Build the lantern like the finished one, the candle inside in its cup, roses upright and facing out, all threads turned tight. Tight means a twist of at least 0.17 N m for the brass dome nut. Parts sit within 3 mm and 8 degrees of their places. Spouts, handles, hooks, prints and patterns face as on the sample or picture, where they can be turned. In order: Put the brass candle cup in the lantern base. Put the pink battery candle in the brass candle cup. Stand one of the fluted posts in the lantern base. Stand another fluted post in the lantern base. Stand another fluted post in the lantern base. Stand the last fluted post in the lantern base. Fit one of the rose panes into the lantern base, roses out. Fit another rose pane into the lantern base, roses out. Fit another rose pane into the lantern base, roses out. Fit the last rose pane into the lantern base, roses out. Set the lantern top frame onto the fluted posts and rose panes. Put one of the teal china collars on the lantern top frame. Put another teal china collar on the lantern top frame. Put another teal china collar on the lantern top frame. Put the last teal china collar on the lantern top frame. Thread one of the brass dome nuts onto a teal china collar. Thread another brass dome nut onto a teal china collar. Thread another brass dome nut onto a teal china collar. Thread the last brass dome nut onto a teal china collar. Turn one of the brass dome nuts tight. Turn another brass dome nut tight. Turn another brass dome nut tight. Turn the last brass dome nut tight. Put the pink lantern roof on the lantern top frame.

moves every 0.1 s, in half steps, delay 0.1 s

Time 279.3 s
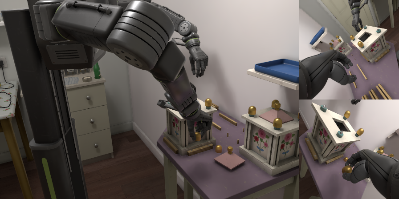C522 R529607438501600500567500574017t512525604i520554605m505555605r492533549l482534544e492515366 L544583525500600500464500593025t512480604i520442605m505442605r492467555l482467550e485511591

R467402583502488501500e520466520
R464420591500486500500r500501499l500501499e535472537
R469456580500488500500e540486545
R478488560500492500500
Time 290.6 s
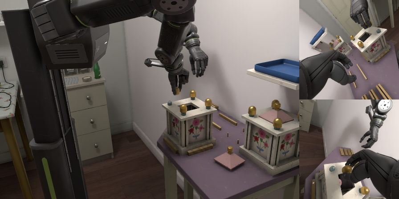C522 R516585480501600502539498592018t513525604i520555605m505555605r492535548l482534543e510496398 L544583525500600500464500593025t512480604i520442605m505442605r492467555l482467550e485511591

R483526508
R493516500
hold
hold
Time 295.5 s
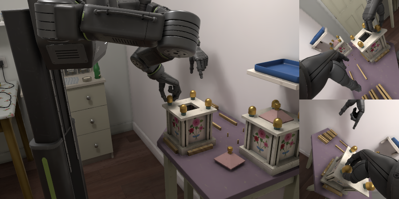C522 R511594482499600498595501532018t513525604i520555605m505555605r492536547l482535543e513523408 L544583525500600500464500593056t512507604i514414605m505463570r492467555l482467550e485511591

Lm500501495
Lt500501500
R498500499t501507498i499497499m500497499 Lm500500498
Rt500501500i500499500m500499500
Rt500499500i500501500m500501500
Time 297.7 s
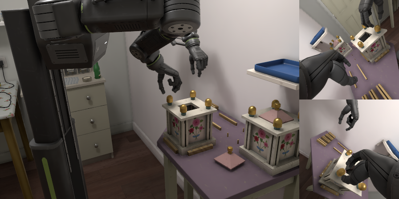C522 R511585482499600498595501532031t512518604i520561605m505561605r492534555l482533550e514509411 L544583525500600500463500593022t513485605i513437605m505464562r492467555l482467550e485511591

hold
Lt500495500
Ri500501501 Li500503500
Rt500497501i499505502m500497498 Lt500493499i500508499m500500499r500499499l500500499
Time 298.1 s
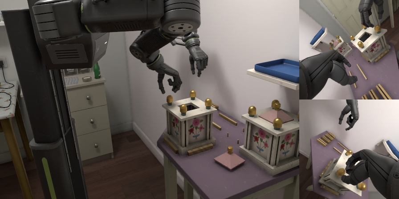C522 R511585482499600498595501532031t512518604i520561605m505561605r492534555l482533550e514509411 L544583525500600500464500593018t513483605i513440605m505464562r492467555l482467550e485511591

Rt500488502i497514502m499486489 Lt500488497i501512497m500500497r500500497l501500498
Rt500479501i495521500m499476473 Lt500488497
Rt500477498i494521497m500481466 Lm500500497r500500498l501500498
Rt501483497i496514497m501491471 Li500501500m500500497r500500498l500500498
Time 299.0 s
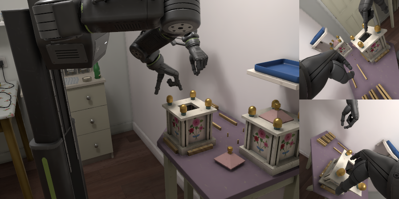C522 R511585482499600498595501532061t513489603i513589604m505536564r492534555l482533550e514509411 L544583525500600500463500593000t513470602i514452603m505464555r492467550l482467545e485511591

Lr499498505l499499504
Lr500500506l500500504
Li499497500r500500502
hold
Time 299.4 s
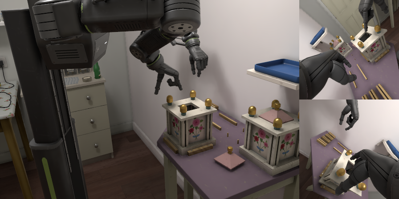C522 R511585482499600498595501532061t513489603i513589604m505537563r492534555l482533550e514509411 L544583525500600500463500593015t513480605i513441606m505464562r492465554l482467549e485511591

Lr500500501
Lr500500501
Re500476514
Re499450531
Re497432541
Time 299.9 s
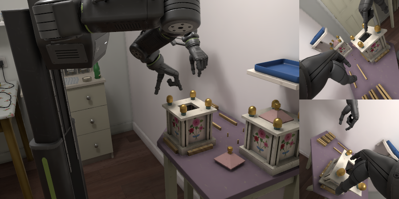C522 R511585482499600498595501532061t513489603i513589604m505537563r492534555l482533550e514508412 L544583525500600500464500593017t513482605i512440606m505464562r492466556l482467550e485511591

R498498499e496444536
hold
hold
hold
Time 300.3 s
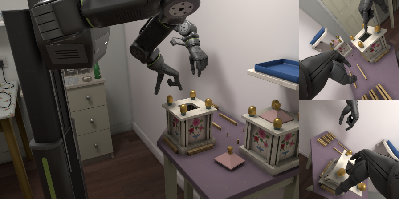C522 R511585483499600498595501532061t513489603i513589604m505537563r492534555l482533550e514499417 L544583525500600500463500593017t513482605i512440606m505464562r492466556l482467550e485511592

hold
hold
hold
R497496498500496500500t499504501i499496501
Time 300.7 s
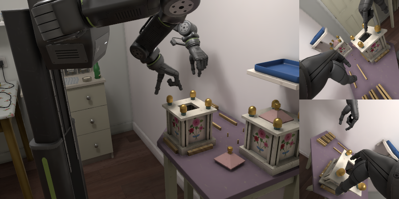C522 R511585482499600498595501532061t513489603i513589604m505537563r492534555l482533550e514499418 L544583525500600500464500593017t513482605i512440606m505464562r492466556l482467550e485511591

R498494496500488500500t499509501i499491501
R498490496500476500500t500512501i500486501e497498472
R498486496500466500500t500513500i500486500e496504455
R498482499500458500500t500512500i500487500e496514437
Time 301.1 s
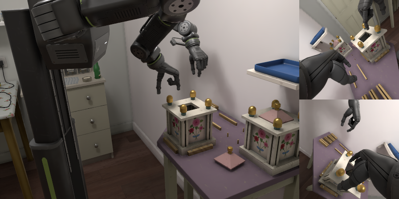C522 R511584482499600498592501539045t513500605i513577605m505537563r492534555l482533550e514498416 L544583525500600500463500593017t513482605i512440606m505464562r492466556l482467550e485511591

R498480499500452500500t500512500i500487500e493506438
R499478497502450501500t500513500i500489500
R499478497503450499500t500505500i500496500m500500499l500500499
R498478499503450499500t500498500i500499500m500499500l500499500
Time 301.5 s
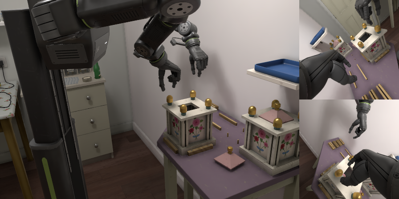C522 R511581482500600498578502563022t513515605i513562605m505537562r492534555l482533550e513499407 L544583525500600500464500593017t513482605i512440606m505464562r492466556l482467550e485511592

R498478499501450498500t500501500i500498500m500500501
R498478499500450500500t500504500m500500501e484452487
R498480499502452501500e484448495
R498486496502452501500t500504499i500496499m500500499l500501500
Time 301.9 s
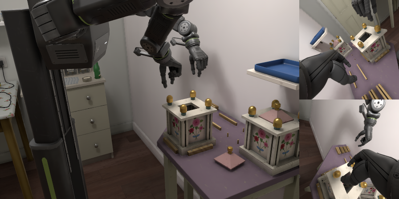C522 R511578482500600498557501582020t513516605i513560605m505536563r492534555l482532550e510493402 L544583525500600500463500593017t513482605i512440606m505464562r492466556l482467550e485511592

R497490498502450501500t501509498i501490498m500500498r500500499l500501499
R499494497500450500500t500502500i500499500m500500499r500499500
R498498499500450500500t500506499i500496499m500500499r500500499
R498504499500452500500t499496501i499506501m500500501r500500501l500500501 L497500491500494500500
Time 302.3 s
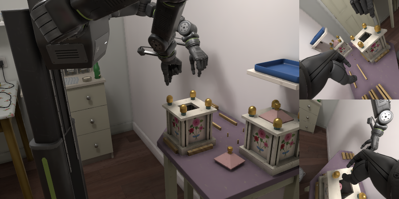C522 R511576482500600499531501595011t513522604i513555604m505536561r492534555l482533549e508484403 L544583525500600500463500593017t513482605i512440606m505464562r492466556l482467550e485511592

R498508499502452501500 L493502481500488500500
R499514497502450501500t500496501 L488504463500478500500
R499516497500450500500 L483504446500468500500
R498520496500450500500 L479506434500460500500e524504485
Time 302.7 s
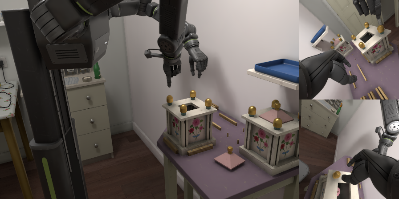C522 R511578483500600500502500600016t512519604i513560605m505536562r492534555l482533550e506478411 L543584521500600500456500590017t513482605i512440606m505464562r492466556l482467550e486510591

R497522498500450500500e503500554 L477506425500456500500
R497524498500450500500e508512543 L477506423500452500500
R497524498500450500500e512522532 L478506421499452497500
R498524496500452500500e515530524 L478506421499450497500
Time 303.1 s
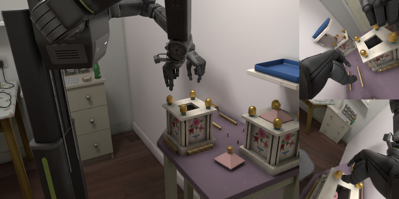C522 R511582483501600500474500596017t513519605i513560605m505536562r492534555l482533550e507476420 L539585510499600501435498576017t513482605i512440606m505464562r492466556l482467550e491511588

R499526497499452502500e517536518 L479508422498450496500
R499532497500454500500e518544517 L480516425497452498500
R498540499500458500500e520554513 L482526433497458498500
R497544498500470500500e520558506 L486534452498470499500
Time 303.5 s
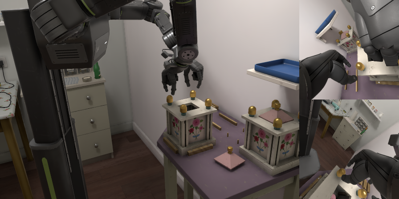C522 R511587482500600500448500586017t513519605i513560605m505536562r492534555l482533550e509482423 L536587497500600501417499556017t513482605i512440606m505464562r492466556l482467550e498518581

R498544499e517554499 L491536473
R497530498e512540496 L495526489
R497516498500498500500
hold
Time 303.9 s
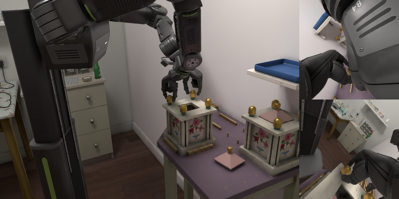C522 R512593482500600500440500580017t513519605i513560605m505536562r492534555l482533550e512490424 L535593493500600500412500547017t513482605i512440606m505464562r492466556l482467550e503524575

hold
L498500499
R498498499
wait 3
R497498501
hold
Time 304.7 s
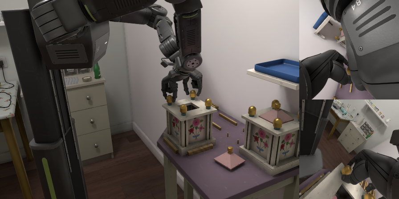C522 R511593483500600500440500580017t513519605i513560605m505536562r492534555l482533550e512491424 L535593493500600500412500547017t513482605i512440606m505464562r492466556l482467550e503524575

R498498499
hold
hold
Le492522502
L498498496e480546508
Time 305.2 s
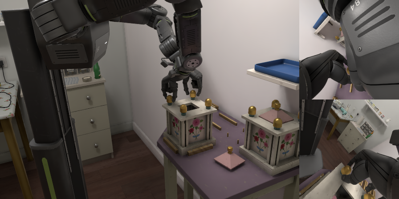C522 R512593483500600500440500580017t513519605i513560605m505536562r492534555l482533550e512491424 L535593493500600500412500547017t513482605i512440606m505464562r492466556l482467550e503524575

Le469568511
Le461580508
Le456584505
L497500501e454584501
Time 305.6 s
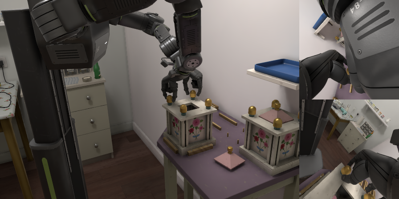C522 R512593483500600500440500580017t513519605i513560605m505536562r492534555l482533550e512491424 L535593493500600500412500547017t513482605i512440606m505464562r492466556l482467550e498533576

Le451586494
Le451586487
Le448586480
Le450582474
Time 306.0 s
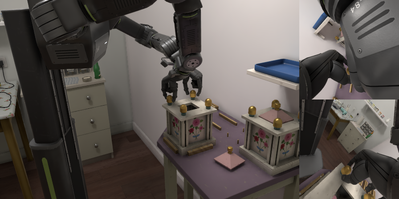C522 R512593483500600500440500580017t513519605i513560605m505536562r492534555l482533550e512491424 L535593493500600500412500547017t513482605i512440606m505464562r492466556l482467550e491548576

hold
Le480532487
hold
hold
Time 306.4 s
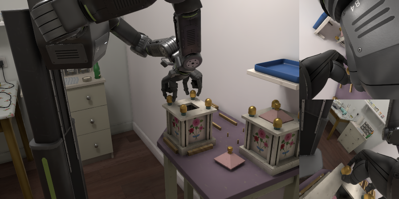C522 R511593483500600500440500580017t513519605i513560605m505536562r492534555l482533550e512491424 L535593493500600500412500547017t513482605i512440606m505464562r492466556l482467550e484558573

hold
hold
R497498498500516500500 L498498499500514500500
R497498498500532500500 L498498499500532500500
R497498498500550500500 L498498499500550500500
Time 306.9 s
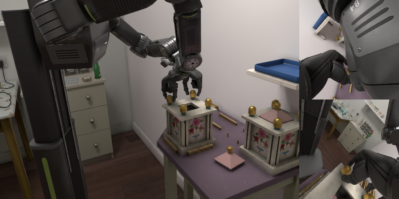C522 R512593483500600500440500580017t513519605i513560605m505536562r492534555l482533550e512491423 L535593493500600500412500547017t513482605i512440606m505464562r492466556l482467550e484558573

R497500498500562500500 L498498499500562500500
R497500498500568500500 L498498499498568499500
R498498496498572499500 L498498499498570499500
R498498496499572497500 L498498499498572499500
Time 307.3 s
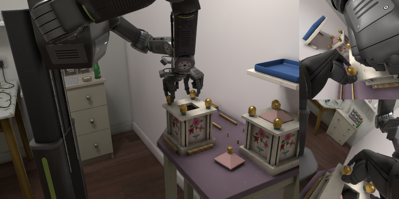C522 R511593483499600500470500595017t513519605i513560605m505536562r492534555l482533550e512490418 L535593493500600500433500574017t513482605i512440606m505464562r492466556l482467550e485553576

R497498498501572498500 L498498499500572500500
R497500498501572498500 L498498499500572500500
R498498499500572500500 L499498497500572500500
R499498497500568500500e503554459 L499498497500568500500
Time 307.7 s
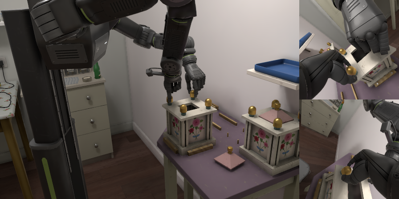C522 R511593483500600500512500599017t513519605i513560605m505536562r492534555l482533550e512493411 L535593493500600500468500595017t513482605i512440606m505464562r492466556l482467550e489548577

R498498496500560500500e502566453 L497496498498562499500
R498500496500542500500 L498496499498544499500
R498500496
hold
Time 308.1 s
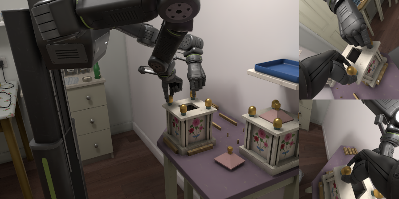C522 R511593483499600500545501589017t513519605i513560605m505536562r492534555l482533550e513502404 L535593493500600500503500600017t513482605i512440606m505464562r492466556l482467550e493547574

hold
hold
hold
Re497522486
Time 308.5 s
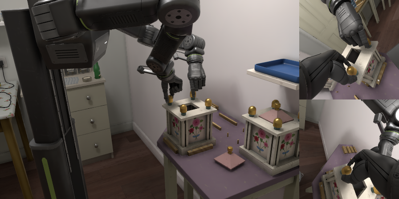C522 R511593483499600500548501587017t513519605i513560605m505536562r492534555l482533550e513503404 L535593493500600500507500600017t513482605i512440606m505464562r492466556l482467550e493547574

Re493552464
Re485582442
Re477604437
Re467618438
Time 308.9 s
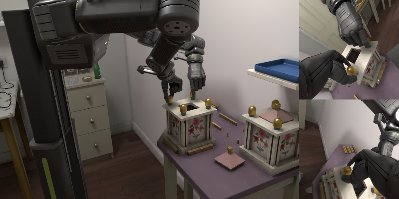C522 R511593483499600500548500588017t513519605i513560605m505536562r492534555l482533550e512510399 L535593493500600500507500600017t513482605i512440606m505464562r492466556l482467550e493547574

Re459624447
Re449630454
Re443630467
Re435630479
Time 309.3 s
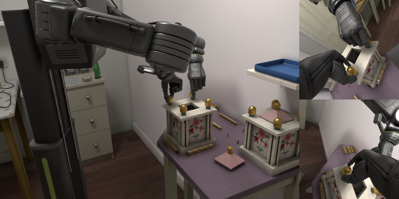C522 R511593483499600500548501588017t513519605i513560605m505536562r492534555l482533550e506530390 L535593493500600500507500600017t513482605i512440606m505464562r492466556l482467550e493547574

Re429626492
Re441598499
hold
hold
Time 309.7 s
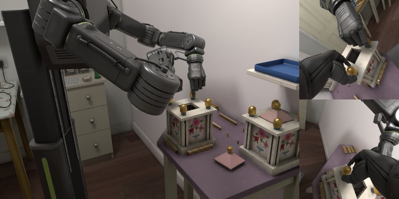C522 R511593483499600500548501588017t513519605i513560605m505536562r492534555l482533550e495550387 L535593493500600500507500600017t513482605i512440606m505464562r492466556l482467550e493547574

hold
hold
Rt500499500
R497500501499494497500t500498500i500501500 L497498498500494500500t499501500i500499500
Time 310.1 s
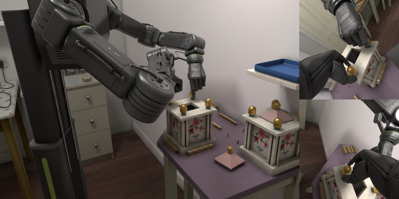C522 R511593483499600500548500588017t513519605i513560605m505536562r492534555l482533550e493553387 L535593493500600500507500600017t513482605i512440606m505464562r492466556l482467550e493547574

R497500501501486498500 L496500499500486500500
R497498501501472498500t500499500 L496500499500474500500t500501500
R498498499500458500500 L497500501500460500500
R498498499500434500500 L498498499500438500500
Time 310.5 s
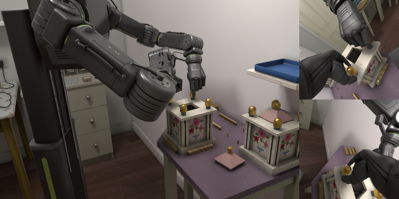C522 R511593483500600500539500592019t512517605i513561605m505536562r492534555l482533550e494552387 L535593493500600500497500600018t512482605i512439606m505464562r492466556l482467550e492547575

R498498499500410500500 L498500499500414500500
R498498499500394500500 L498498499500400500500
R500498500502386501500 L497498498498392499500
R500496500502382501500 L497496498498390499500
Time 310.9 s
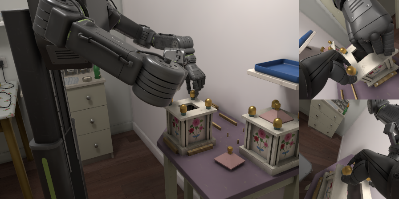C522 R511594483501600499489501599019t512517605i513561605m505536562r492534555l482533550e499544387 L535594493500600501452499588019t513483605i512439606m505464562r492466556l482467550e488549578

R499496502503388502500 L499496497498394499500
R497494501503418502500 L499496497498422499500
L499496497499456497500
L498498499
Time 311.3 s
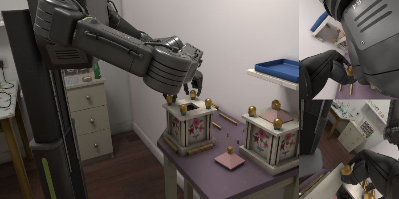C522 R511593483500600500437500578019t512517605i513561605m505536562r492534555l482533550e505541396 L535593493499600500414500551019t513483605i512439606m505464562r492466556l482467550e485556574

hold
hold
hold
R498500499500502500500t500506500i500496500 L497500501500504500500t500494500i500506500
R498500499498512499500 L497502501500514500500
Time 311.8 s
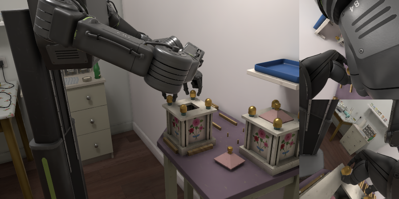C522 R511593483500600500434500575019t512517605i513561605m505536562r492534555l482533550e505540398 L535593493500600500412500547019t513483605i512439606m505464562r492466556l482467550e484557573

R498500499498548499500i500496500 L497502498502548501500t500494500i500506500
R498500499498588499500t500503500i500496500 L497500498502588501500t500494498i501506498r500500499
R497500498500618500500t500503499l500500499 L496498499500618500500t501488496i502513496m500500498r500500497l500500498
R497498498501632498500t501510497i501490497m500500498r500500498l500500498 L497496501497632501500t501485495i503516494m500500497l501500498
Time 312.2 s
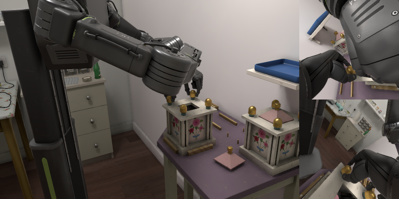C522 R512594483500600498453502588012t512523605i513557605m505536562r492534555l482533550e504541394 L535594493500600501425499566010t513477605i512443606m505464562r492466556l482467550e485554576

R496498499503638499500t502517494i502482494m500500497e455548463 L500496500497638501500t501484495i503518494
R497496501504642498500t502514496i502484495m500500498 L500494500497642501500t501488496i503515495r500500499l501500499
R497496501505644496500t501504499i501496499m500500501r500500501l500500501 L499494497496644499500t500496499i500505499m500500501r500500501l499500500
R499494502505632496500t500498501i500502501e468576539 L499494497494630501500t500501500i500499500l499500501e574470438
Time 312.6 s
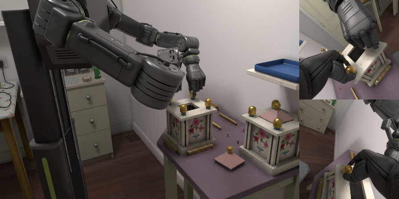C522 R511594482499600497527503596009t511525604i512556605m505536560r492534554l482533549e497547387 L535594493500600502492498600008t513475604i513444605m506464559r492466553l483467548e492546575

R500494500504556498500t500497501i500502501m500500502 L498494496496554502500t499501500i499498500e543460478
R500496500501466498500t501497500i500503500r500500501 L498494499497466501500t499501500i500497500m500500501
R498500499498400499500t501498500 L497498501500398500500t499501500e460486553
R498498499500370500500 L496498499500370500500
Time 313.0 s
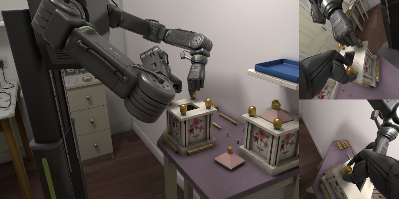C522 R511594483499600499563501578014t511521605i513559606m505536562r492534555l482533550e494553389 L535594493500600500532499595012t514477604i512442605m506464561r492466554l482467549e499541571

R499496497503362499500t501498500 L496496499498360499500
R504494498504360501500t501504500i500497500 L495496497498358499500t499498500i500502500m500500501r500500501l501500501
R504494501504358501500i500495500 L498496496497358498500i500503500
R503492502505372503500i500495500 L501494496496372495500t500491498i501509498m500500499r500500499l501500500
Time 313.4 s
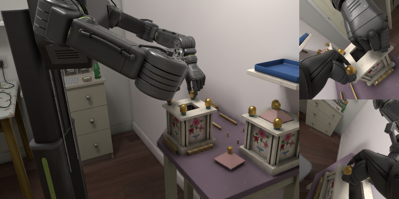C522 R511594482501600497492503600015t512521605i513560605m505536562r492534555l482533550e502539388 L535594493499600502458497590013t513478604i513440605m506464561r492466554l482467549e491542579

R499492504505446503500i500497499 L502494497496446495500t501485495i502516495m500500497r500500497l500500498
R499494502503536502500t501507498i501491498m500500499r500500499l501500499 L501496498498534496500t502481494i503519494
R497498498500602500500t501516494i502485495m500500497r500500497l501500498 L498496499498600499500t502481493m500500497r500500498l501500498
R495498497500630500500t502520493i503482494 L500496500498630499500t502481493m500500497r500500498l501499498
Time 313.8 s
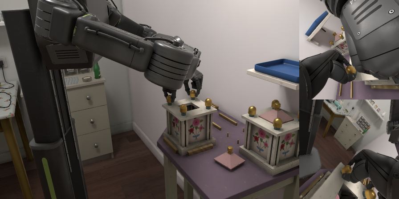C522 R512594483500600499454501589010t513523605i513556605m505536562r492534555l482533550e505537393 L535594493499600501426499567008t512475604i513444605m506464559r492466552l482467548e489547578

R494498498503638499500m500500497l500500498 L500494500498638499500i502518494r500500498
R494496501504642498500t502514496i502485496r500500499 L501494498496640499500t502487496i502514496l500500499
R497496501505644496500t502505499i500495499m500500501l500500501 L501494496496642499500t500496499i501505499m500500501r500500501l500501500
R499494502505632496500t502499500i499500500r500500501e474576536 L499494494494630501500t499501500i501500500l500501501
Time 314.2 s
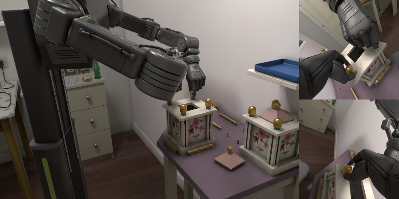C522 R511594482499600497527503596008t510526604i514556605m505536558r492534553l482533547e500542387 L535594493500600502492498600008t514474604i513443605m506464556r492466550l483466546e495540577

R500494500505556496500t502498500i499501500e500514514 L498494496497554501500t498501500i500499500e529494471
R500496500502466497500t502498500i500502500e514464485 L498496496498466499500t499501500i500498500
R498500499500398500500t501499500i500502500 L497498498500400500500
R497498498500370500500i500501500 L496498499500370500500t499499499
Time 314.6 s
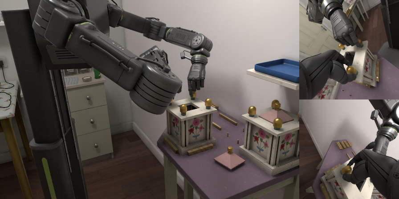C522 R511594483500600499563501578012t512523604i513558605m505536560r492534553l482533549e498548389 L535594493500600500532500595012t513477604i514442605m506464557r492466552l482467547e500539571

R499496497502362501500t500499500 L494498498500360500500i500501500
R504494498503360499500t501502500i500497500m500500503r499500502l500500502 L494496498498358499500t500501500i499499500m500500505r500500504l500500503
R506492502504360501500t501503500m500500502l500500501 L498496496497358498500t501494499i500506499m500500504r500500503
R502492504505372503500t501509498i501490498m500501500r499500500l500500499 L501494496496372495500t502486497i501514497m500500501r500499500l500499500
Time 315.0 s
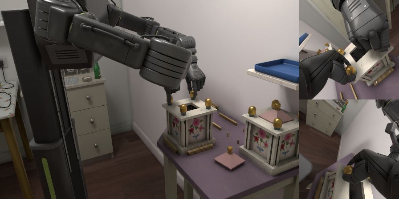C522 R511594482500600497492503600013t512523604i513559605m505536560r492534554l482533549e504533389 L535594493499600503458497591012t512477604i513441605m506464559r492466553l482468547e493539579

R499492504505446503500t502515496i503483495m500500497r500500497 L502494497496446495500t502481494i502520494m500500497r500500497l501500498
R497496501503534502500t501518494i503480493l501500498 L501496498498532496500i502518494l501500498
R497498498501598498500t501519493m500500497l501500498 L500496500499598497500t502480493i503518494m500500497r500500498l501500498
R494496498501626498500t502520493i502481494m500500497r500500498 L499496502498626499500t501480493i503518494m500500497r500500498l500500498
